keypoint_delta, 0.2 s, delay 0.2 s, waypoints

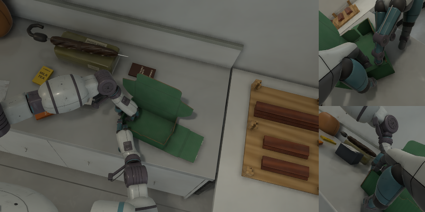R -50 1288 457, -12 81 57, -17 -58 79, 54, tips 20 12 152, 19 118 151, 8 55 93. L -41 1314 556, -8 100 2, -95 -9 31, 4, tips 20 -46 152, 29 -68 152, 7 -72 153. Base. Camera 1342, 8 90 42, 100 -9 0

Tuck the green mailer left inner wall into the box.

R500519510501499495505522478t500500500i503473502m500500500 L501500500504500499496499502t511470487i500518492m500508497 B500500500
